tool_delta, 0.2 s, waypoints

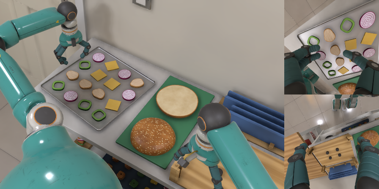R 185 885 521, 0 100 0, -63 0 78, 126, tips 0 -75 146, 12 74 147, -12 74 147. L -237 1053 1134, 1 100 0, 90 -1 43, 55, tips 0 37 134, 12 -35 135, -12 -35 135. Base. Camera 1168, 3 74 67, 100 -4 0

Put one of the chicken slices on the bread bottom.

R500500501500500500500 L514493538499501485499t500500501i500500500m500500500
